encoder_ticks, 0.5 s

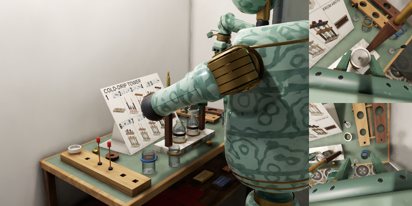R joints 78 85 -51 109 133 -123 66, 422 -465 310, 17 0 -98, 0 -100 0, 54. L joints 70 -5 -85 92 59 -77 59, 422 -216 141, 33 -55 -76, -86 -51 -1, 49. Torso joints 302. Base. Camera -215 984 564, 56 -79 -27, -82 -57 -2
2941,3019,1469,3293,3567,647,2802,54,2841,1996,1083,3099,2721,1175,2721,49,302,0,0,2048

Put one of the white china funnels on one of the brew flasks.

2941,3019,1469,3294,3567,646,2803,54,2840,1995,1083,3097,2719,1178,2719,71,302,0,0,2048
